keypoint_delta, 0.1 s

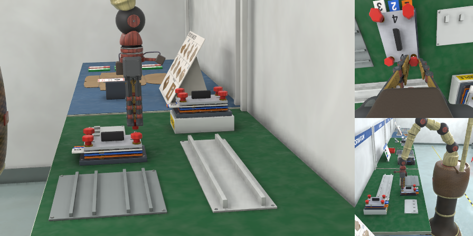R -130 374 1659, 1 100 0, -6 0 100, 29. Base. Camera 1277, -1 22 97, 100 2 0

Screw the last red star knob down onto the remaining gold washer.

R499502501500499507501499491 B500500500
